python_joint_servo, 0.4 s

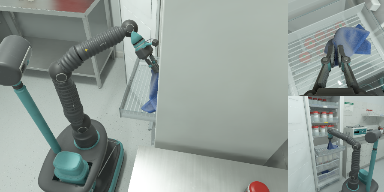R joints 59 -6 79 -32 81 51, 182 -442 998, -25 -61 -75, -93 38 0, 7. Torso joints 140. Camera -623 -534 1659, 67 13 -73, 19 -98 0
arm.servo_j([1.029, -0.108, 1.373, -0.567, 1.416, 0.884])
arm.gripper.move(0.007)
torso.move(0.140)

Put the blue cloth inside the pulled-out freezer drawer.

arm.servo_j([0.985, 0.015, 1.325, -0.462, 1.489, 0.963])
